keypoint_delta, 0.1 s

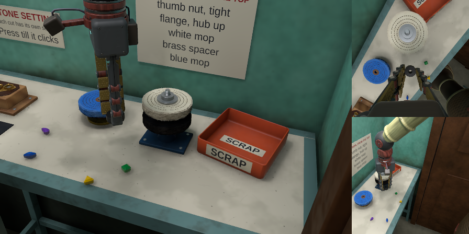R -105 326 513, 0 100 1, 32 1 -95, 32. Camera 424, 2 55 83, 100 -3 0

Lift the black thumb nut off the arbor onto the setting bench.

R492543498496501489505501512
